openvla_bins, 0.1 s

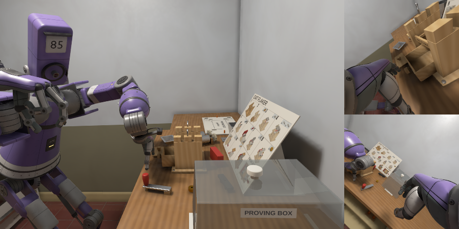R -274 20 458, 26 93 26, 96 -28 2, 38, tips 15 20 124, 24 73 125, 6 73 125, -10 41 66. L -94 189 862, 6 97 25, -5 25 -97, 96, tips 15 17 121, 21 -110 121, 4 -110 123, -13 -111 119. Base. Camera 437, -6 -97 -25

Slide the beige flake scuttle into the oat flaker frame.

128 128 128 128 128 128 102 128 128 128 128 128 128 128 128 128 128 128 128 137 128 125 128 128 128 255 128 128 128 128 128 128 128 128 128 128 128 128 128 128 128
